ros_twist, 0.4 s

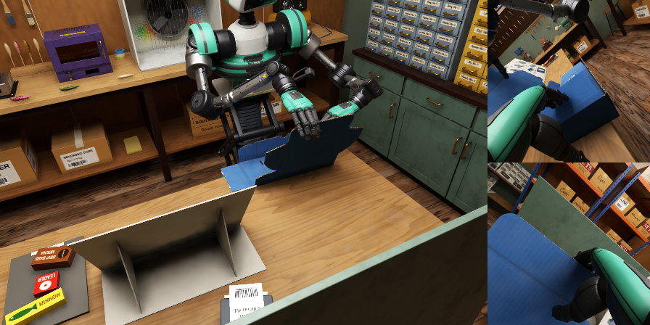R 677 -52 1033, 35 1 -94, 93 4 35, 68, tips 15 9 126, 21 91 126, 4 92 126, -13 93 122, -27 93 108. L 502 147 889, 1 -30 -95, -1 95 -30, 96, tips 15 12 123, 21 -105 124, 4 -106 125, -12 -106 121, -28 -104 102. Base. Camera 1472 -519 1584, -77 25 -58, 35 94 -6

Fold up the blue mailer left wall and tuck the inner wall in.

right_twist: {linear: {x: -0.109, y: 0.000, z: 0.034}, angular: {x: 0.00, y: -0.20, z: -0.01}}
right_gripper: {position: 0.079}
right_thumb: {thumb_x: 0.000, thumb_y: 0.000, thumb_z: 0.000}
right_index: {index_x: -0.001, index_y: -0.006, index_z: 0.003}
right_middle: {middle_x: 0.000, middle_y: 0.000, middle_z: 0.000}
right_ring: {ring_x: 0.000, ring_y: 0.000, ring_z: 0.000}
right_little: {little_x: 0.000, little_y: 0.000, little_z: 0.000}
left_twist: {linear: {x: 0.000, y: 0.000, z: 0.000}, angular: {x: 0.00, y: 0.00, z: 0.00}}
left_gripper: {position: 0.096}
left_thumb: {thumb_x: 0.000, thumb_y: 0.000, thumb_z: 0.000}
left_index: {index_x: 0.000, index_y: 0.000, index_z: 0.000}
left_middle: {middle_x: 0.000, middle_y: 0.000, middle_z: 0.000}
left_ring: {ring_x: 0.000, ring_y: 0.000, ring_z: 0.000}
left_little: {little_x: 0.000, little_y: 0.000, little_z: 0.000}
cmd_vel: {linear: {x: 0.000, y: 0.000}, angular: {z: 0.000}}
